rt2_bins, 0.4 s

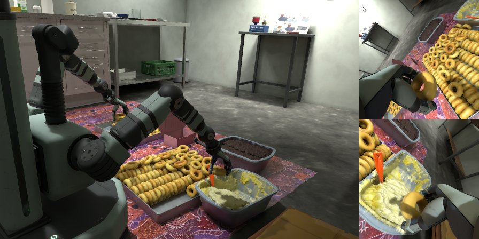R 601 -300 237, -13 1 -99, 89 -45 -12, 61, tips 13 2 105, 18 76 106, 3 76 105, -10 72 102. L 504 256 378, 0 0 -100, -100 9 0, 60, tips 12 -3 104, 18 -76 105, 3 -76 105, -11 -71 102. Base. Camera -349 -869 834, 72 61 -31, 66 -75 4

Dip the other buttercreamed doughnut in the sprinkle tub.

0 91 143 181 128 114 181 73 128 128 128 128 128 128 128 128 128 128 128 128 128 128 128 128 128 128 74 128 128 128 128 128 128 128 128 128 128 128 128 128 128 128
